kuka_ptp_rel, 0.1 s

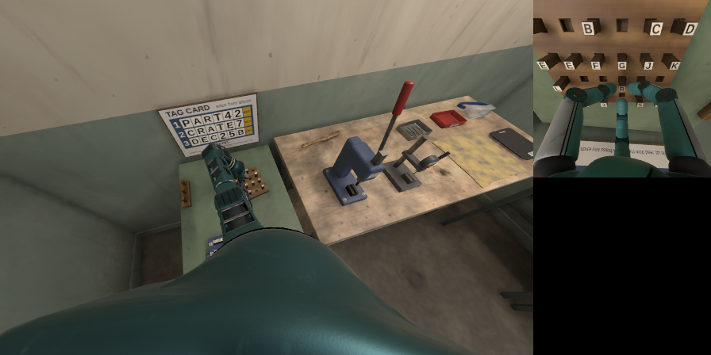R joints -32 42 45 -35 -98 -61, 553 218 63, 13 9 -99, -7 99 8, 21, tips 0 -19 152, 16 9 153, -16 9 153. Torso joints 792. Base. Camera 99 9 823, 53 7 -84, 12 -99 0

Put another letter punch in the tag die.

PTP_REL {A1 -0.03, A2 0.20, A3 -1.42, A4 0.08, A5 0.98, A6 0.72}
